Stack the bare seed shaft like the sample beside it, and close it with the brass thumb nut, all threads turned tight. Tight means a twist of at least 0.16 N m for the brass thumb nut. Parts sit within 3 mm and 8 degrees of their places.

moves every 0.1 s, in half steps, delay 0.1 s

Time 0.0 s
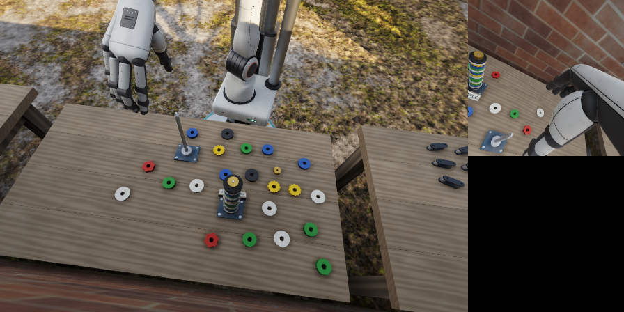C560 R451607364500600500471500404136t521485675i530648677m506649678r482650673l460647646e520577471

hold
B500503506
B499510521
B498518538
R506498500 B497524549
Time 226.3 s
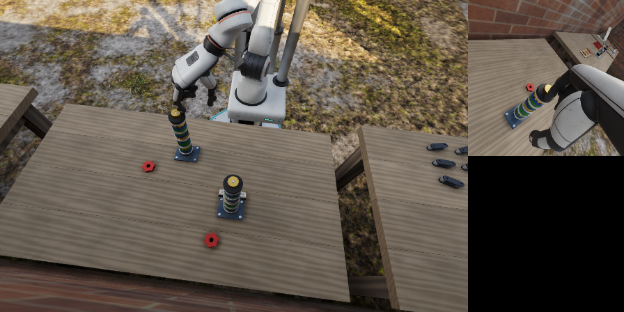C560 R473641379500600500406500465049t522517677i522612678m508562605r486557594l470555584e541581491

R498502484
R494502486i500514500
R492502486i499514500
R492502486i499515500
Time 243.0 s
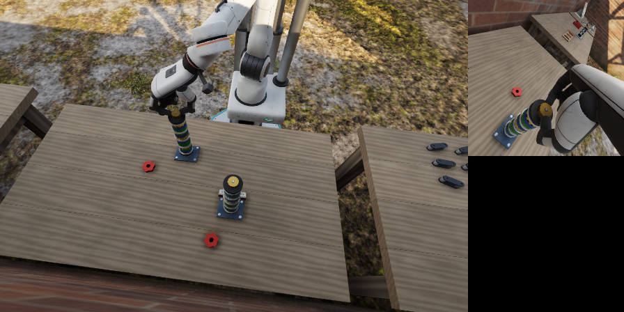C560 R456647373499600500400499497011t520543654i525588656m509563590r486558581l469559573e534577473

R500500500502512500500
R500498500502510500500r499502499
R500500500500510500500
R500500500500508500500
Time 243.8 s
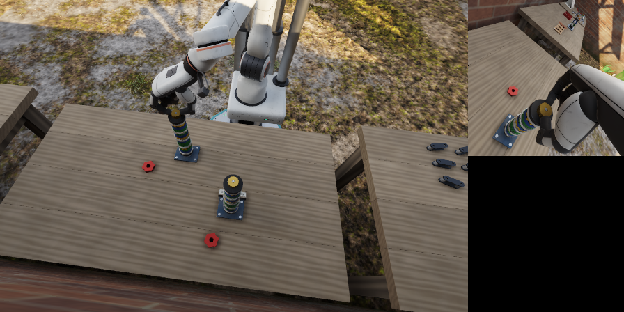C560 R456647373499600500400499504011t521543654i525588656m509564589r485561579l468559572e533577471

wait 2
Rt509522490i504481490
R500498500t505511496i502490496
R500496500500502498500t500499500i500499500
R500494498i499501500
R500490500t500498500i499501500
R500472500i500502499
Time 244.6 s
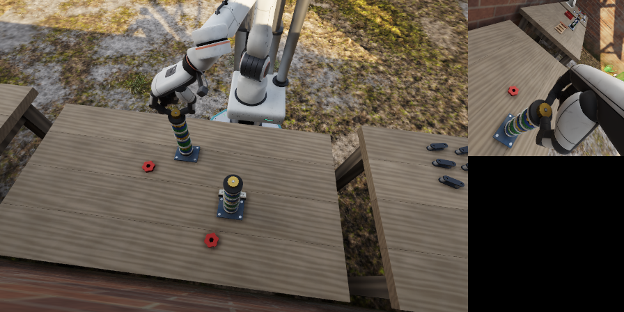C560 R456646373500600500400500505014t520541655i525590657m509564589r485561579l468559572e533577471

R500448500t500497499i500503499
R500430502t501492500i499510499m500499507r500499502l500499502
R500422502t499487508i497514507m500497510r500497509l501497507
R500420500t497490511i497512510m500497511r500498507l501498505
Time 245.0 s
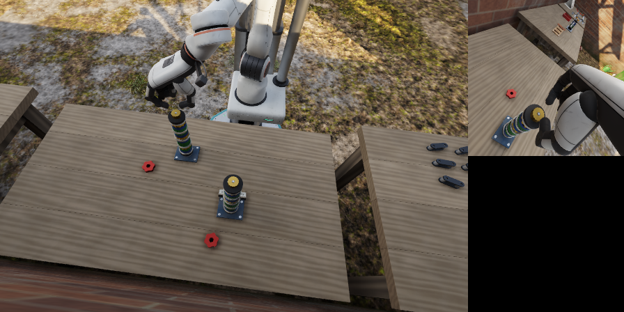C560 R456632373500600500400500505026t521533656i523599657m509562595r485559582l468558574e533577470

R500424500t497494509i498508510m500500508l502498508
R500436500t499498504m500501506r501498505
R500452502t501499501l501499506
R500476500t501499501m500500502r500498504l501500503
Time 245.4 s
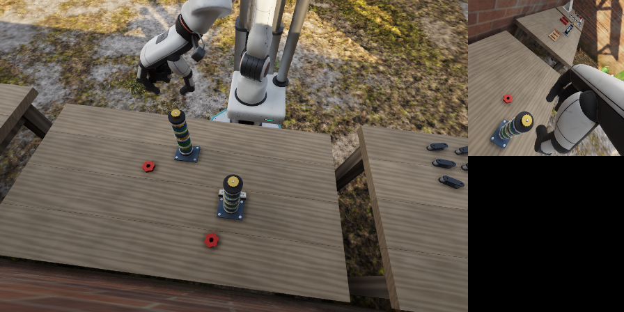C560 R456619373500600500400500505036t518527665i521607667m509562604r486557589l469556582e532577468

R500492500t503499500r500500503l500500502
Rm500500501
Rr500501502
hold
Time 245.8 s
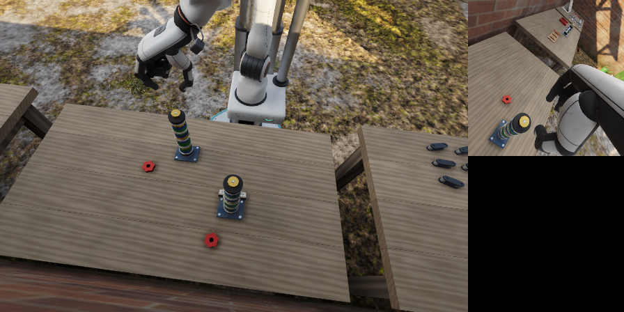C560 R456617373500600500400500505037t521526666i521607667m509562605r486557593l469555584e532577468

hold
hold
hold
hold
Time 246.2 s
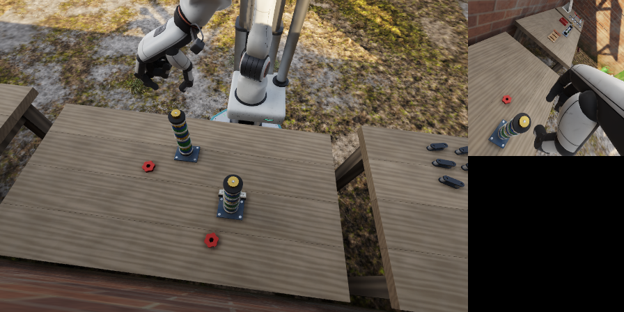C560 R456617373500600500400500505037t521526666i521607667m509562605r486557594l469555584e532577468

hold
hold
hold
hold
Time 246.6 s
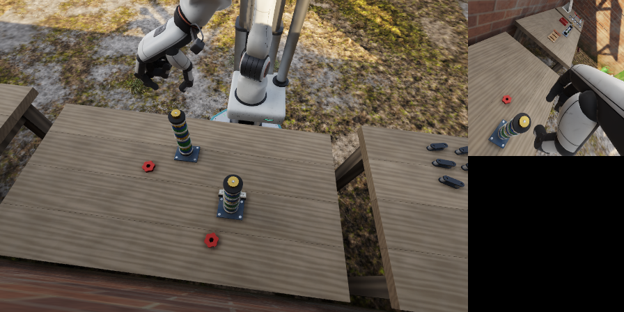C560 R456617373500600500400500505037t521526666i521607667m509562605r486557594l469555584e532577468

done
